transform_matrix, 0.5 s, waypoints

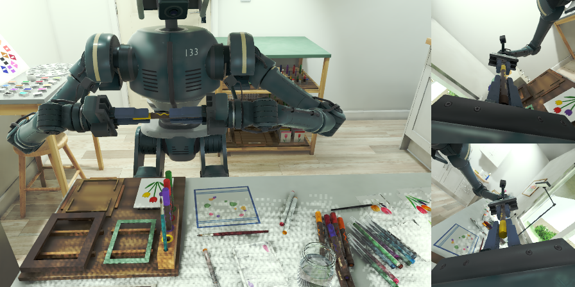R 384 -45 298, 0 100 1, 58 -1 82, 15. L 386 27 297, 0 -100 -1, -56 1 -83, 13. Base. Camera 1084 92 601, -88 4 -48, 4 100 0
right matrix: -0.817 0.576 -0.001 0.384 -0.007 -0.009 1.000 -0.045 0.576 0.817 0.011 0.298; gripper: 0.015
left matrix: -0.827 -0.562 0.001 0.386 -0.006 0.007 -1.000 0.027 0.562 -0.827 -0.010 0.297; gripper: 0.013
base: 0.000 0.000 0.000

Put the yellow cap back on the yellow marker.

right matrix: -0.817 0.576 0.000 0.384 -0.007 -0.010 1.000 -0.048 0.576 0.817 0.012 0.297; gripper: 0.000
left matrix: -0.828 -0.561 -0.002 0.385 -0.005 0.010 -1.000 0.026 0.561 -0.827 -0.011 0.297; gripper: 0.034
